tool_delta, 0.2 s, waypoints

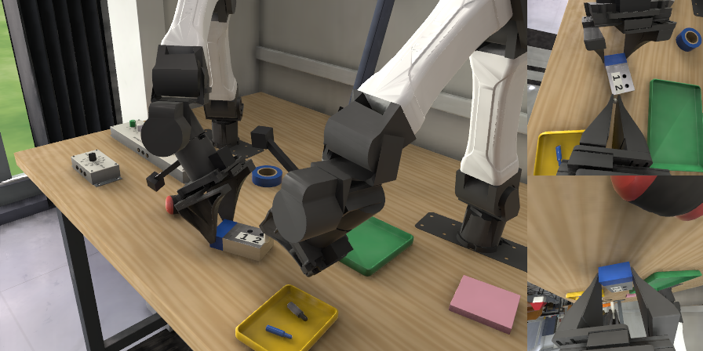R -67 424 636, 51 82 -25, 45 0 90, 50. L 12 369 566, -42 78 47, 75 1 66, 7. Camera 445, 1 46 89, 100 -2 0

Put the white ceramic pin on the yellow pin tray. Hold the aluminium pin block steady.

R500500500500500500495 L461496476507500488495
